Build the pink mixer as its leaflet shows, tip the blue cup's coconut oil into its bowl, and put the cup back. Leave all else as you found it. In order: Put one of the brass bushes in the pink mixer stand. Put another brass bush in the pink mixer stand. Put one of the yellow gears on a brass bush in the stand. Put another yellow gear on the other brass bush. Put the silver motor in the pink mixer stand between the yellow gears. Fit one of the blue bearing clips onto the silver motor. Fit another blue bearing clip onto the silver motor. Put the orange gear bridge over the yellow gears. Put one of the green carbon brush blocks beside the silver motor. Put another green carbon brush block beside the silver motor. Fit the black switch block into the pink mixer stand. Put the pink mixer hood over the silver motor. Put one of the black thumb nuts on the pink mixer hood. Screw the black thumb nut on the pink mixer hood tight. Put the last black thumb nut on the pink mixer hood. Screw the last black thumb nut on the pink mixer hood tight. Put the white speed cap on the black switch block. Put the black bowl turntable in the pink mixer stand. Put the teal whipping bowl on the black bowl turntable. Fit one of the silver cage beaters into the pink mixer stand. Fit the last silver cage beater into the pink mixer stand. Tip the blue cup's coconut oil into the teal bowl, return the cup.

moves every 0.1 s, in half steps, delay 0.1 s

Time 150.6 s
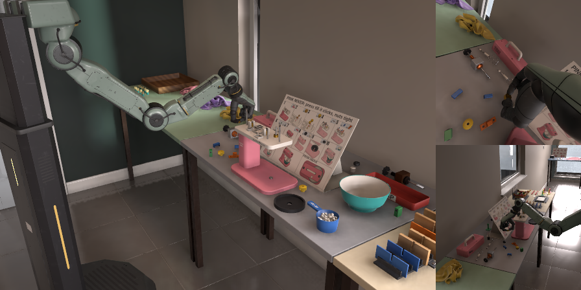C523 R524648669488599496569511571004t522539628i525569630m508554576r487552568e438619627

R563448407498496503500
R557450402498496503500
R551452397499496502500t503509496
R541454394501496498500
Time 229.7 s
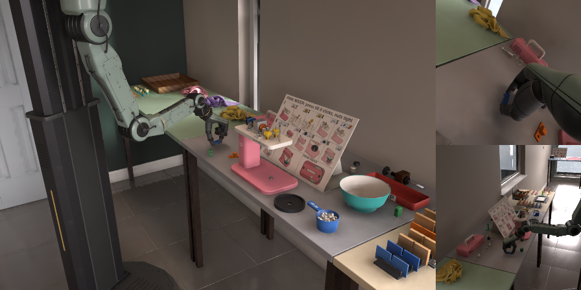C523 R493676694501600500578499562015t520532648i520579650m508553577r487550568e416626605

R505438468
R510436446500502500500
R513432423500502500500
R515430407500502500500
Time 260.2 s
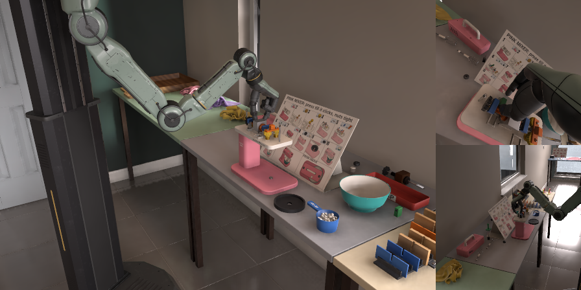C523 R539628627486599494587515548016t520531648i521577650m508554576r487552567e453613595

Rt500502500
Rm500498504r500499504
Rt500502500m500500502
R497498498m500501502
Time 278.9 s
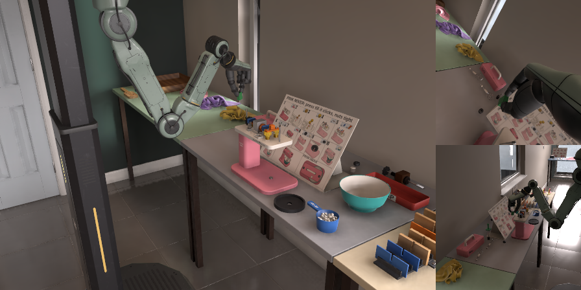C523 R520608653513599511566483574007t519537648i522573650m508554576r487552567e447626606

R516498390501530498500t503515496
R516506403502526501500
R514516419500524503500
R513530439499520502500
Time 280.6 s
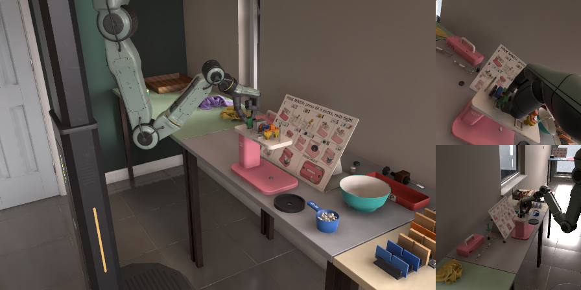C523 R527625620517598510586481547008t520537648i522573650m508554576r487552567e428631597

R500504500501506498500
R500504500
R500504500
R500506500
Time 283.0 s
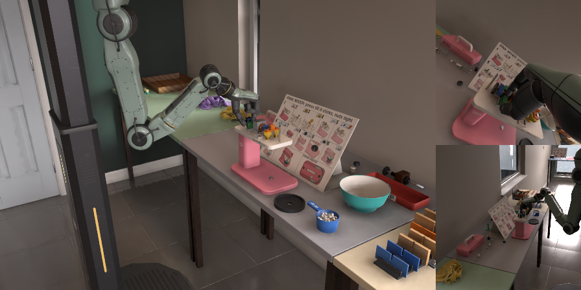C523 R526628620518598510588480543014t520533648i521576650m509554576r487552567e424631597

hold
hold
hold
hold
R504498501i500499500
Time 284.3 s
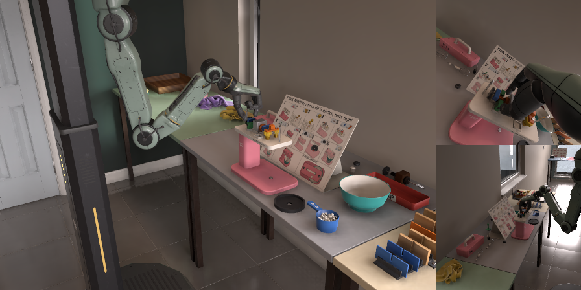C523 R528623621518598510588480543014t520533648i520580650m508551586r487548579e429630597

Rm500501502
R499498502t500501500m500502503
R499484504498500499500t500503500i500496500
R497470513
R492468532496500499500t500499500i500499500
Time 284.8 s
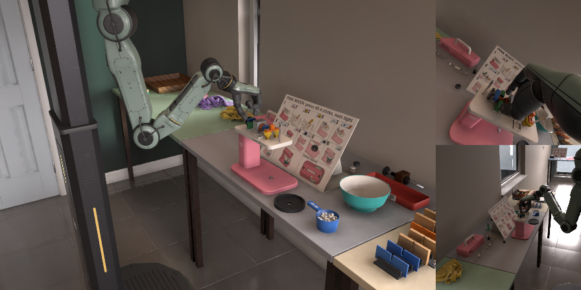C523 R527620622518598509588479544012t520535648i521578650m508552589r487548579e431630598

R487476551490502500500t500504499i500497499
R488486570487502500500t500500501i500499500
R488494582487502500500t500501500i500498500
R498508586486502502500t500506498i501493498m500500498r500500498
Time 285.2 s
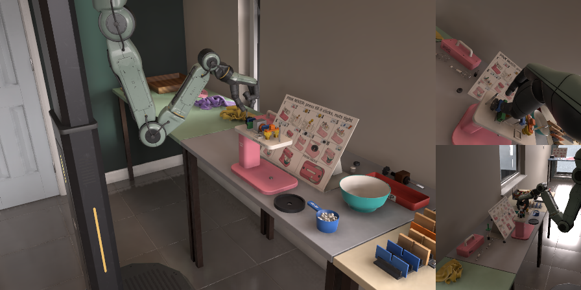C523 R525616634519598502588482544009t520536649i521576650m508553589r487548579e435629603

R511520588486500502500t500501500i500500501m500500501r500500501
R529534592482498503500t500504500i500498500m500499500r500501500
R542546595479498507500t501508498i501494498m500500497r500501497
R549554595479498504500t500498500i500502500m500500501r500500501
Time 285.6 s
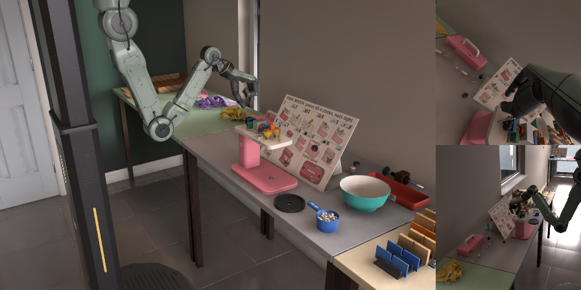C523 R529621653516598488589491545004t520540648i521573650m508552589r487549579e442626614

R552558592479498501500m500500501r500499501
R550558588480498499500t499493502i499506502
R546556583481498495500
R545556579483498492500
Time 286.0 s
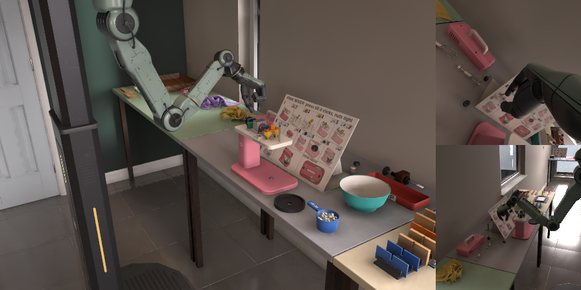C523 R540634673514595471588501547008t519537648i521576650m508552589r487548579e450621627

R544554576485498490500
R544552570486496489500
R545548556492496491500
R549546539497498495500
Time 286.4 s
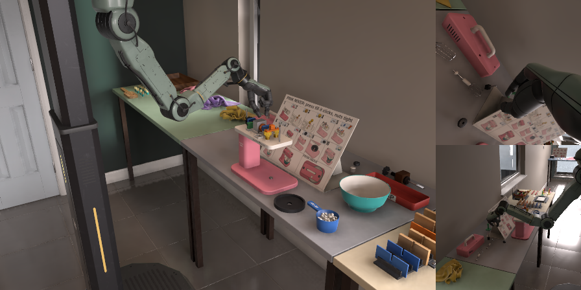C523 R549646689521589459588502548009t519537649i521576650m508552589r487548579e455614637

R559544516504502498500
R567542500512504502500
R565540483516506505500
R558536475518508507500
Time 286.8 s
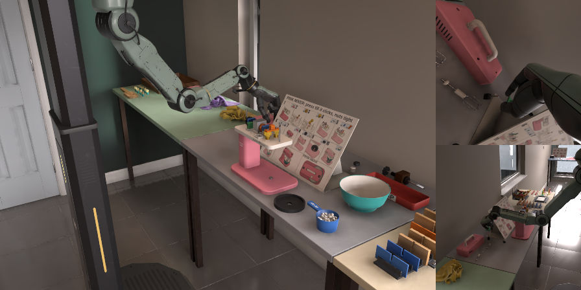C523 R564656692518591462589501545009t519537649i521576650m508552589r487548579e463608640

R540532478515506504500
R521528486509504502500
R509518492506502499500
hold
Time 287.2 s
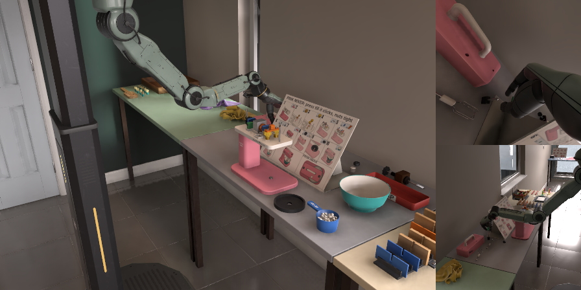C523 R569662690515594468591500542009t519537649i521576650m508552589r487548579e467607638

hold
hold
R501500498
hold
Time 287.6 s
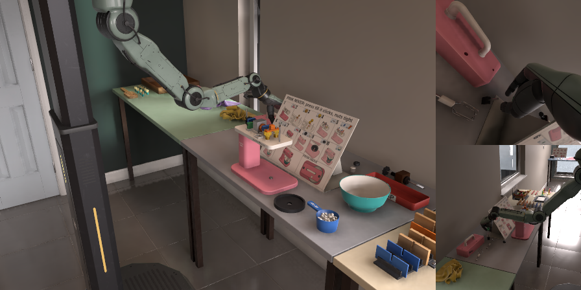C523 R569662690515594469591499542009t519537649i521576650m508552589r487548579e467607638

R503500500
hold
hold
hold
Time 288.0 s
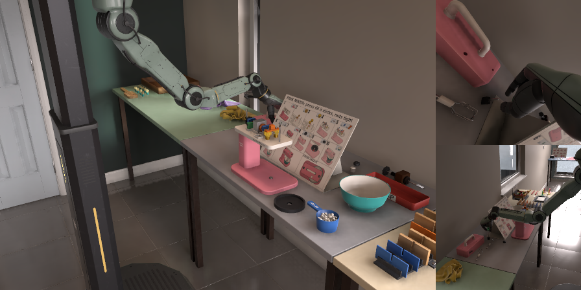C523 R570662690515594469591499542009t519537649i521576650m508552589r487548579e467607638

R493512505
R488524511500500503500
R491530511
R498530506
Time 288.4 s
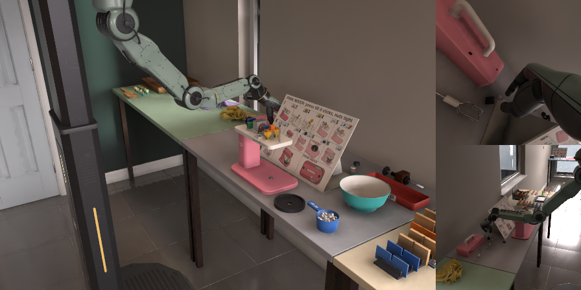C523 R568666691514594469591500542009t519537649i521576650m508552589r487548579e467606639

R498534499
R500532497
R501528498
R500524500
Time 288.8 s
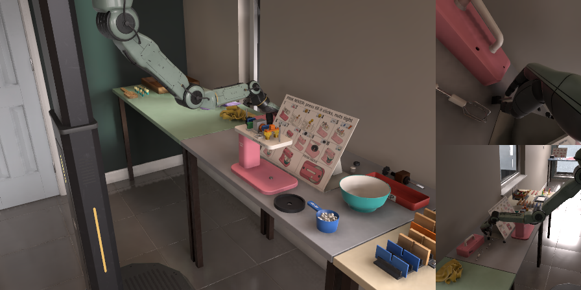C523 R568673691514594469591501542009t519537649i521576650m508552589r487548579e468606640

R499514502
hold
hold
Rt500503500i500498500
Rt500506500i500495500
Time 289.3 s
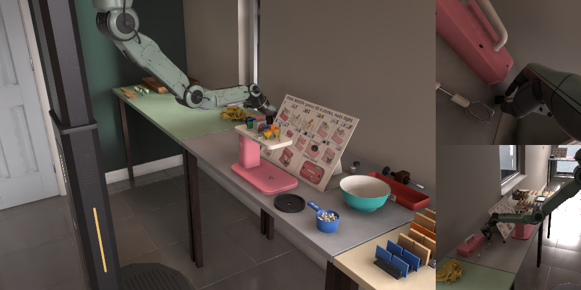C523 R568675691514594469591500542008t519537649i521576650m508552589r487548579e468606640

Ri500495500
Rt500505500i501494500
Rt500505500i501494500
Ri501494500
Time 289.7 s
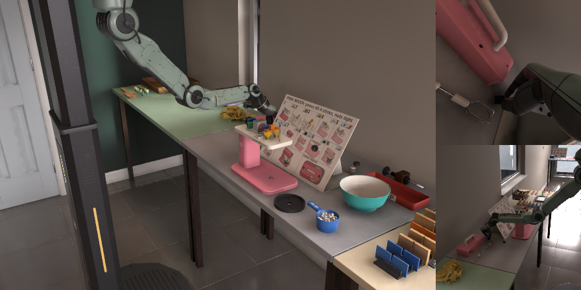C523 R568675691514594469591500542000t519543649i522569650m508552589r487548579e468606640

Rt500505500i501494500
Rt500502499i500497499
Rt501506497i501494497m500500498r500500498
Rt501510496i501490495m500500496r500500496
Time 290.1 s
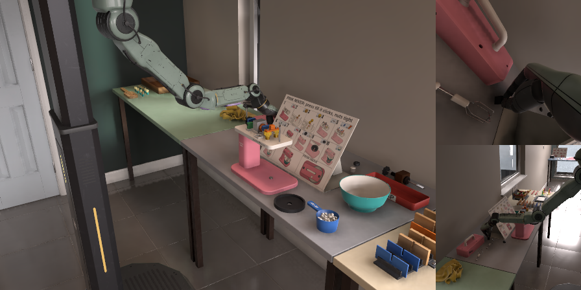C523 R568675692514594469591500542000t519544649i522565651m508552589r487548579e468606640

Rt502512496
Ri502490497m500500496r500500496
Rm500500496r500500497
Rm500500496r500500497
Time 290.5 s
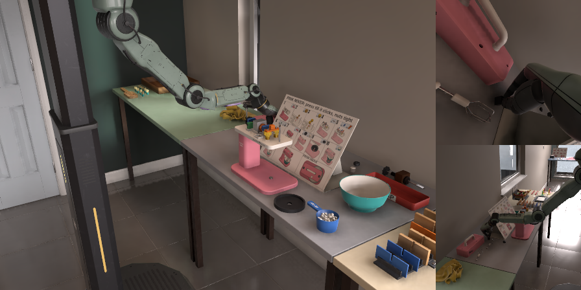C523 R568675691514594469591500542000t519546648i522566650m508552584r487548574e468606640

Ri501489496m500500496r500501497
R500498500
R500486500m500500496r500501497
R500472500
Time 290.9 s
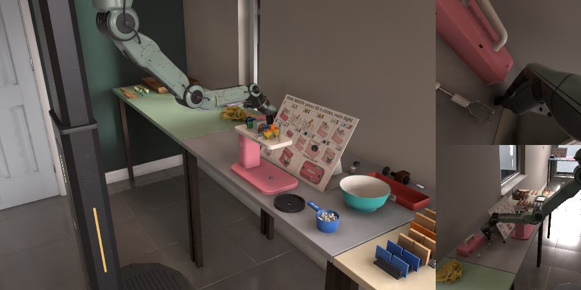C523 R568675691514594469591500542000t519546648i522565650m508552580r487549571e468606640

R498458499i502490496m500501497r500501497
R496450499
R483452499498502499500
R465456495494504498500m500501499r500502499
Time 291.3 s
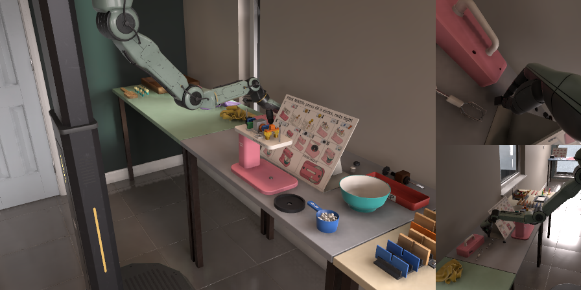C523 R567665691514594469591500542000t519546648i522566650m508553576r487550568e465608638

R442462487491508498500
R425464479492510497500
R419468474495508493500
R421472471499504492500
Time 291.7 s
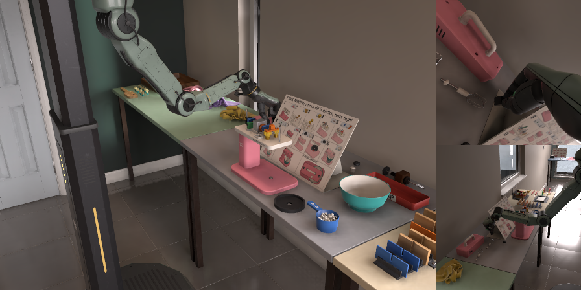C523 R554656688516592465593498537000t519546648i522566650m508554576r487552567e454616634

R434478470501500493500
R450484476502500494500
R473496479503498500500
R495510483502496504500
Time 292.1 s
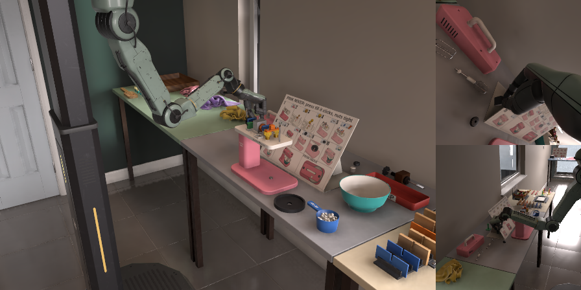C523 R541652682521592467592492537000t519546648i522566650m508554576r487552567e443623626

R518518487501494508500
R530524488501494511500
R523516487501496511500
R507508485501498508500
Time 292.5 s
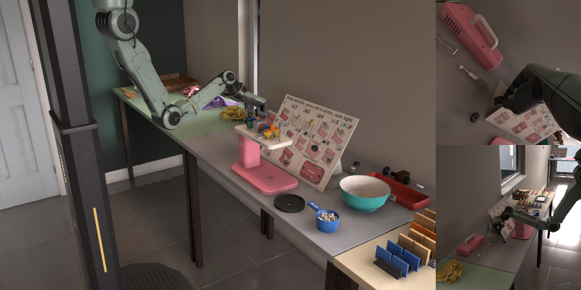C523 R544656679516594469591498541000t519546648i522566650m508554576r487552567e447622625

R500502490
R499500494
hold
hold
